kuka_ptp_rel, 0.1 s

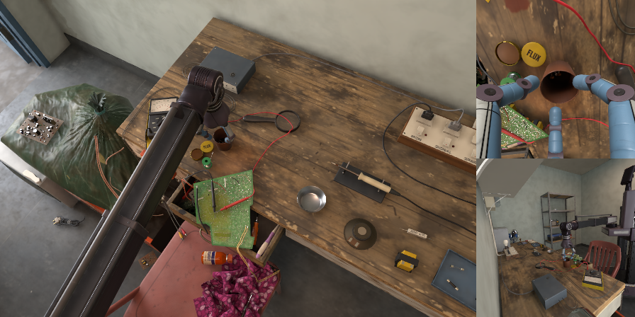R joints -54 267 267 0 -90 50, 616 791 77, 0 0 -100, 100 7 0, 49, tips 0 -32 147, 29 17 147, -28 16 147. Torso joints 623. Camera 631 169 1059, 2 47 -88, 97 -22 -10

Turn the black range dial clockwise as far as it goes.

PTP_REL {A1 -0.24, A2 -0.9, A3 -0.9, A4 -0.01, A5 -0.01, A6 0.73}
GRIP(28.3)
SET_thumb({thumb_x 0.0, thumb_y 4.3, thumb_z 0.0})
SET_index({index_x -3.4, index_y -2.0, index_z 0.0})
SET_middle({middle_x 3.4, middle_y -2.0, middle_z 0.0})
